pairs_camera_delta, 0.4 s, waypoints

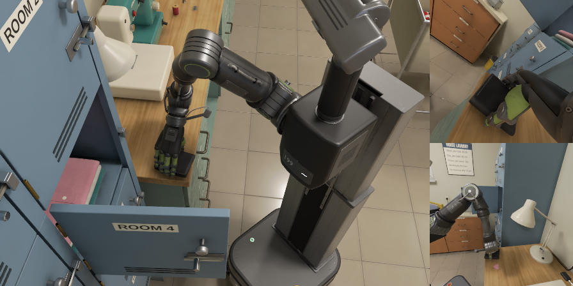R -126 59 1252, -2 64 77, -30 73 -61, 83, tips 16 -2 112, 25 98 110, 6 98 115, -12 98 111, -29 93 94. Camera 1053, 0 -60 -80

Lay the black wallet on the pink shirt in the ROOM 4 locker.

position x=+3 y=-12 z=-31 rotation rx=-1.6 ry=+0.3 rz=-0.8 grip=-14 thumb thumb_x=+0 thumb_y=+20 thumb_z=+1 index index_x=-1 index_y=-11 index_z=+3 middle middle_x=+0 middle_y=-8 middle_z=+1 ring ring_x=+0 ring_y=-5 ring_z=+1 little little_x=+0 little_y=+0 little_z=+0
